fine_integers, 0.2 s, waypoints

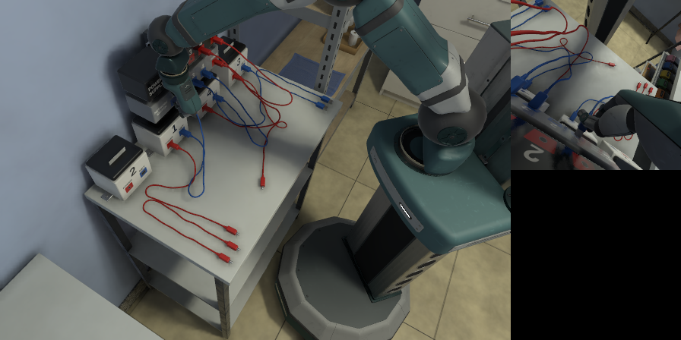R 545 -334 166, 34 -49 -80, -47 65 -60, 0, tips 49 53 114, 20 45 119, 5 40 64. Base. Camera 575 335 841, -20 -53 -82, -96 29 5
54503,-33381,16562,-8564,26831,-8888,0,4880,5264,11421,2044,4474,11940,546,4027,6408,0,0,0

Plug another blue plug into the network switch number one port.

55068,-33959,16557,-8563,26821,-8906,0,3561,5355,11746,2097,4344,11883,545,4032,6403,-1,0,-3
